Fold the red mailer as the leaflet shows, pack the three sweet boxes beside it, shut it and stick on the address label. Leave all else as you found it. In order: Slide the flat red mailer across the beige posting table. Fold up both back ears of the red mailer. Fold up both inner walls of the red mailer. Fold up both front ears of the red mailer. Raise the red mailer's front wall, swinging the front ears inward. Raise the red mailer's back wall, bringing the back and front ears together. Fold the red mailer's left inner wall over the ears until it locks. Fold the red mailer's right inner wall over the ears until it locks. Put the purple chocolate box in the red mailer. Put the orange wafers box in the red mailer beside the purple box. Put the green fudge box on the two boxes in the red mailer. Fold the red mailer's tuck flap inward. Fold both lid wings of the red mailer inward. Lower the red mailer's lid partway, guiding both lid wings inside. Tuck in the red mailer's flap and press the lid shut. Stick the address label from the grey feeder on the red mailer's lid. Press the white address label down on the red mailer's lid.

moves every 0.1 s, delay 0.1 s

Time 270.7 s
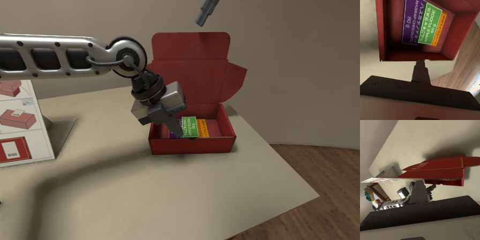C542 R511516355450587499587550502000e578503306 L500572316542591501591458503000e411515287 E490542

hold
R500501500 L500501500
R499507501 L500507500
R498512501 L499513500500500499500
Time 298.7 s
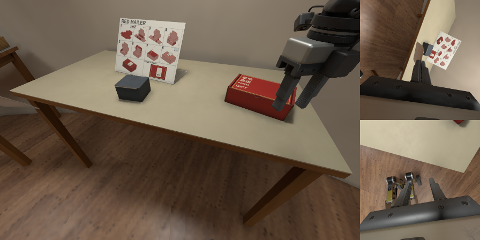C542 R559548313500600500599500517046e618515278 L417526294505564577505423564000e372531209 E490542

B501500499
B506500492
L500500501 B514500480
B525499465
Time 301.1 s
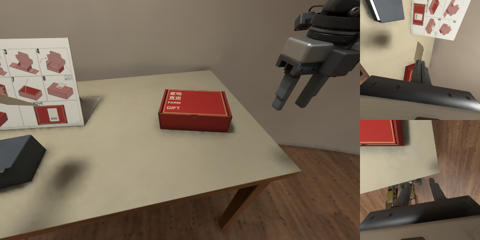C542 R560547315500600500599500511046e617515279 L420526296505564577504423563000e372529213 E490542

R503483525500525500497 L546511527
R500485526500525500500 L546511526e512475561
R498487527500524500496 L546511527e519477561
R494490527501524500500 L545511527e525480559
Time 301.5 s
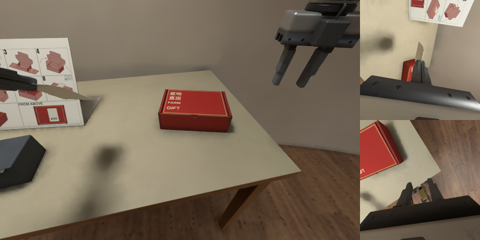C542 R561540326500600499597500475039e613511283 L440531307505564577505423564000e374519238 E490542

R490493528501524500496 L545511527
R487498528501525500500 L545511527
R486503527500525500497e480490515 L545511527
R485506525500524500500 L545511527
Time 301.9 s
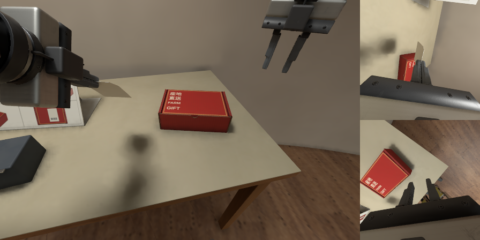C542 R556537339500600499578500438028e603505291 L461537321505564577505423564000e390511268 E490542

R484507524501524500500 L545511528
R484510524501524500500 L544512528e541497533
R485513524500524500500 L544513528
R485514523500524500500 L544513528
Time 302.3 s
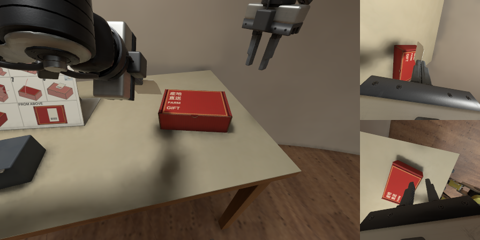C542 R551540348500600500555500417028e596503296 L478541331505564577505423564000e404510280 E490542

R484514522501525500500 L544513527
R484514522501525500500 L544514527
R484514522501524500500 L544514527
R485515522500523500500 L544514527
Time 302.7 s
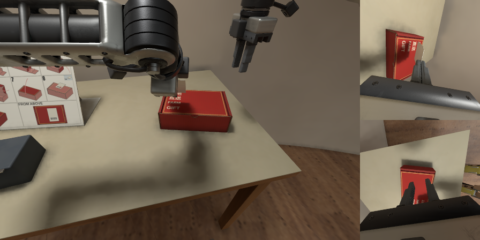C542 R544545358500600500521500402028e587504302 L497547343505564577505423564000e423512291 E490542

R485514521500521500500 L542514526
R488512517501513500500 L534511522
R491508512 L524508516
R495504506 L512503509
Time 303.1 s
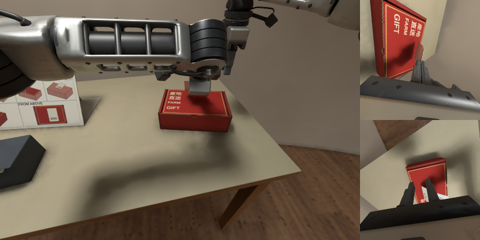C542 R538551367500600500493500400028e578506307 L515553353505564577505423564000e442516295 E490542

L504501503
hold
hold
hold
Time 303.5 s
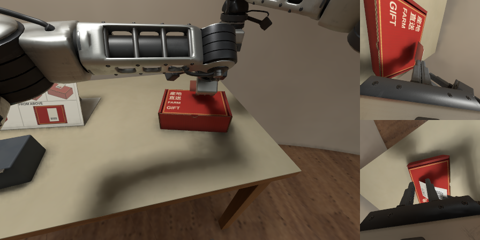C542 R536553368500600500493500400028e576507308 L518554355505564577505423564000e445517296 E490542

hold
hold
L499499500499500500500
hold
hold
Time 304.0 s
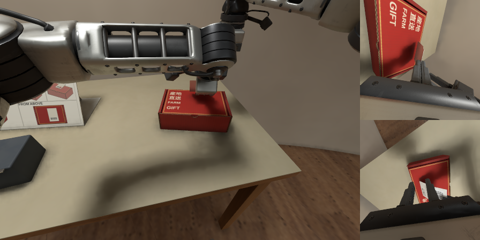C542 R536552368500600500493500400028e576507308 L518554355505564576505424564000e445517296 E490542

hold
L502510498
L504519497
L503519496
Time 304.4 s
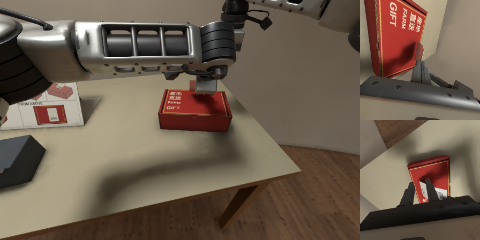C542 R536552368500600500493500400028e576507308 L518555355505564576505424564000e445517296 E490542

R498503500 L501515496
R484517498e494502503 L499514494
R470532496499500500500 L499515493
R464537496 L499517493
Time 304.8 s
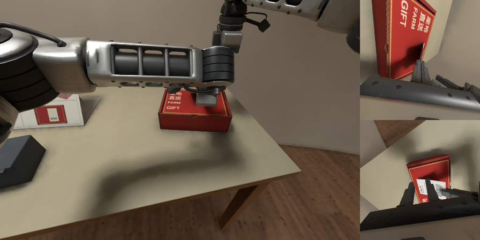C542 R532558368500600500493500400028e573509310 L519563353505564576505423564000e445521296 E490542

R468534497 L499519493
R477530498 L500519495
R487527498 L500517497
R495522499 L500511499
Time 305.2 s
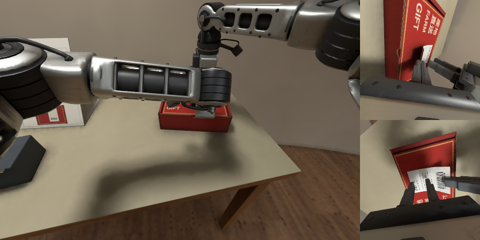C542 R521570366500600499493500400028e568513312 L518570350505564576505424564000e445524297 E490542

R499515499
R500507500
hold
hold
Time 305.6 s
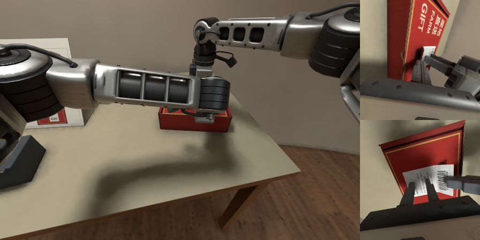C542 R519577366500600500493500400028e568516313 L518573350505564577505423564000e445526297 E490542

L500501500500500500513
hold
hold
hold
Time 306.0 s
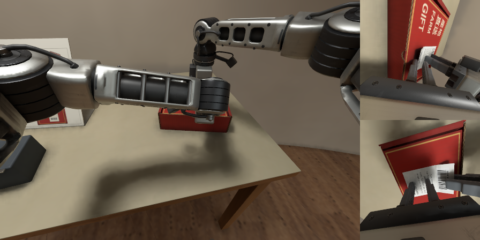C542 R520577366500600500493500400028e568516313 L518573350505564577505423564013e445526297 E490542

L500497495
L499491485
L491485475
L476482474
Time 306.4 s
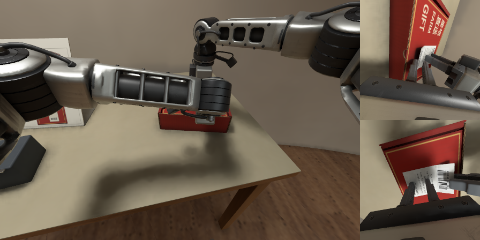C542 R519577366500600500493500400028e568516313 L518571347505564577505423564013e445525297 E490542

R500500499 L463478480500500500527
R500495496 L456474489
R499492486 L453472495499500500540
R498493473 L453471497499500500533
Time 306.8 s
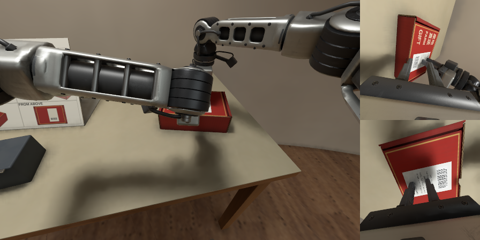C542 R519575365500600500493500400028e570515312 L502561338506564577505423564054e425517293 E490542

R499501472 L453471497500500500515
R499509482 L453472497
R499510493 L458475498
R500506498 L468481499e472492479
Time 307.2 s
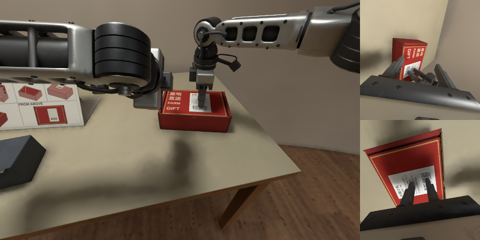C542 R519576356500600500493500400028e575514311 L484550337506564577505423564080e410513285 E490542

L480488499
hold
hold
hold
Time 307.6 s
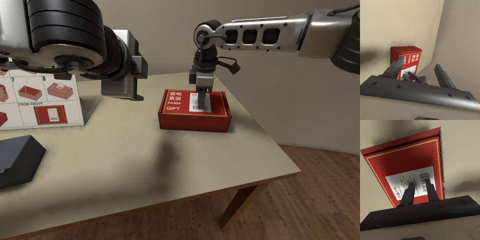C542 R519577355500600500493500400029e575514311 L475544336506564577505423564080e401511279 E490542

hold
hold
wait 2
R500486500e499491497
R503470498499499500515e501484495
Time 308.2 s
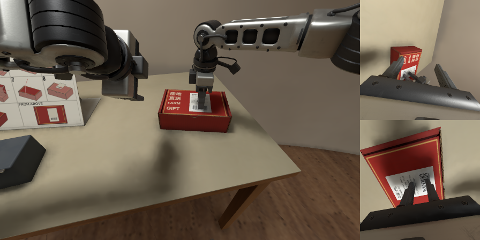C542 R519577355500600500493500400029e575514311 L475544337506564577505423564080e402511279 E490542

R513465487500493500500 L500500500
R525473475500487500525
R532477470500484500500
R532477469499484500515
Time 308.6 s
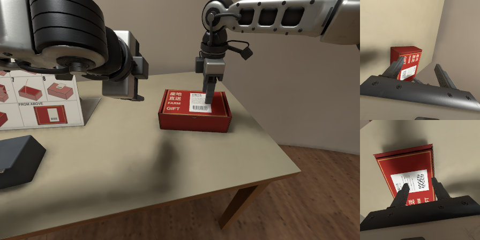C542 R524565350500600500502500400065e582508307 L475545337506564577505423564080e402511279 E490542

R532477469499484500500
R532477469500483500500
R533477469500483500500
R531478470499484500500
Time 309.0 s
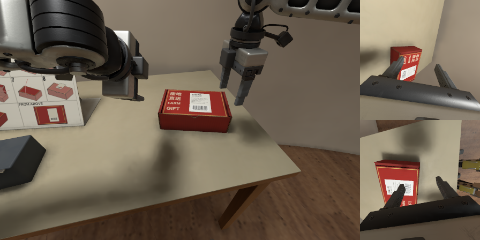C542 R538555337500600500526500403080e598507297 L475545337506564577505423564080e401511279 E490542

R526482475499487500500e522500478
R518487482499491499500
R510493490499495499500
hold
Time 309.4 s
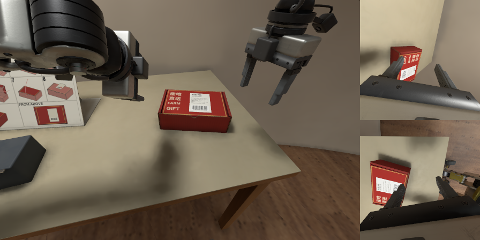C542 R549547326500600500544500410080e608507288 L475545337506564577505423564080e401511279 E490542

hold
R500500501500500500500
hold
R500500500
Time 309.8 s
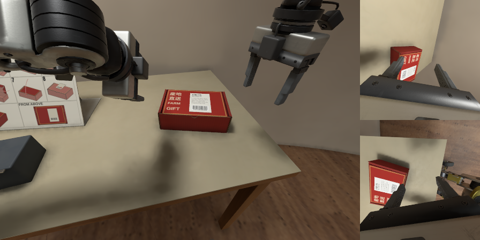C542 R550547325500600500546500411080e608507287 L475545337506564577505423564080e402511279 E490542

hold
hold
hold
hold
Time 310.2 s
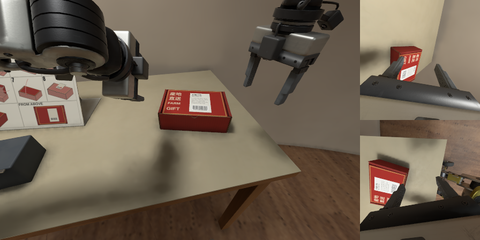C542 R550547325500600500545500411080e608507287 L475545337506564577505423564080e402511279 E490542

done
